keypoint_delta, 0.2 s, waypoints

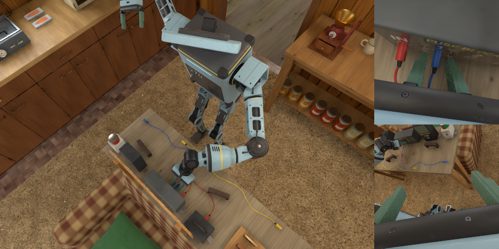R -321 861 1017, -4 66 -75, -88 33 33, 110. L -113 1254 285, -39 82 -42, -72 0 69, 32. Base. Camera 1308, -4 89 46, 100 5 0

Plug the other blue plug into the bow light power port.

R500500500 L501499500496500502502500496 B500500500
